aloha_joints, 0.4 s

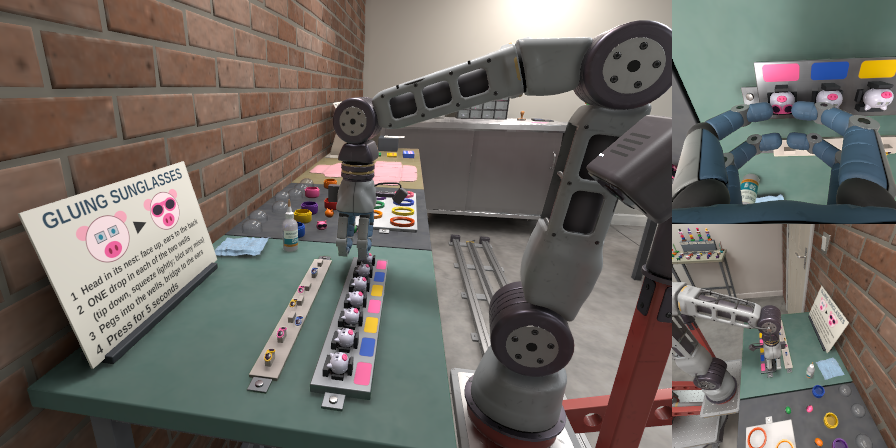R joints 9 -13 121 0 72 -98, 607 -47 30, 0 0 -100, 1 100 0, 18, tips 18 -18 131, 18 16 131, -18 10 129, -18 -10 129. Torso joints 60. Camera 522 652 332, 17 -93 -32, -98 -18 1
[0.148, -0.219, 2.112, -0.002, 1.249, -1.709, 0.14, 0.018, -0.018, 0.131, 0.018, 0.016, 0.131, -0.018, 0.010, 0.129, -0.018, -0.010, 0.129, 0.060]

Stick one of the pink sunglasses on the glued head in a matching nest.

[0.148, -0.222, 2.117, -0.001, 1.246, -1.708, 0.02, 0.018, -0.015, 0.129, 0.018, 0.009, 0.128, -0.018, 0.010, 0.129, -0.018, -0.010, 0.129, 0.060]
